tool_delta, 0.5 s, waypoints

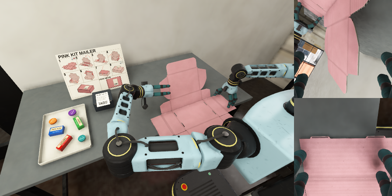R 515 675 668, 0 100 -1, 40 -1 -91, 101, tips 19 -59 132, 19 58 132, -19 59 132, -19 -62 131. L 67 524 595, 73 39 57, -69 48 55, 107, tips 18 61 132, 19 -62 131, -19 -62 131, -19 62 132. Base. Camera 701, 0 70 71, 100 0 0

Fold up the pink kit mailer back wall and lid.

R502504467501500501506t500498499i500504499m500503499r500501500 L501501493500500500499t501499500i500500500m500500500r500499500 B499499500
